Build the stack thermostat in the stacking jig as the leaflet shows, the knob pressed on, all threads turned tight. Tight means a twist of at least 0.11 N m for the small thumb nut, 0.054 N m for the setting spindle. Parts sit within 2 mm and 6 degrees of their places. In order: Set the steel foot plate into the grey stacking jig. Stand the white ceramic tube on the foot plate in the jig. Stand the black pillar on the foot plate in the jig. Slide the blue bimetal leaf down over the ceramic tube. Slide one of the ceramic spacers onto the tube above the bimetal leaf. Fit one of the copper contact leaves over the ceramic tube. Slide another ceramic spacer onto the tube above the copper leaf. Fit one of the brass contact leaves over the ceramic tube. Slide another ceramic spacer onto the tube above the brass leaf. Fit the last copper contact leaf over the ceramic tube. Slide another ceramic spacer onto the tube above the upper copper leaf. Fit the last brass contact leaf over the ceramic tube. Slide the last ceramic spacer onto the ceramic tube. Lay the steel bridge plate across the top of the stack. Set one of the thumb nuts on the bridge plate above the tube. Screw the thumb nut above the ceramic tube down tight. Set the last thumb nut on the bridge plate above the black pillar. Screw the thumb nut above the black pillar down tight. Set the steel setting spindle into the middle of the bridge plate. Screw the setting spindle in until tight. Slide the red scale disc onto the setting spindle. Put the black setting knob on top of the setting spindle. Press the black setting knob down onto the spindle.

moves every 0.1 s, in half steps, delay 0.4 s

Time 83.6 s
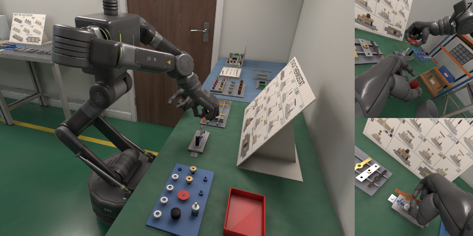C530 R523602421495599510597507477000t517535607i519554608m506544568r490541561l479540555e434531389 L496605459434521428426500568019t515477625i515429625m506456574r490460566l479461560e506594588

R499526502
R499518502e506502502
R498510503
hold
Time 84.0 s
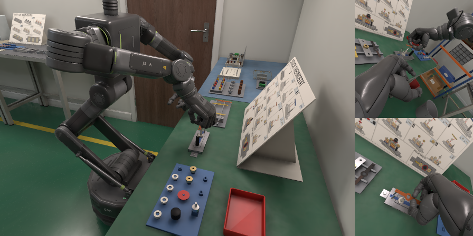C530 R521608416495599511594509466000t517535607i519554608m506544568r490541561l479540555e431534387 L496605459434521428426500568019t515477625i515429625m506456574r490460566l479461560e506594588

hold
hold
hold
hold
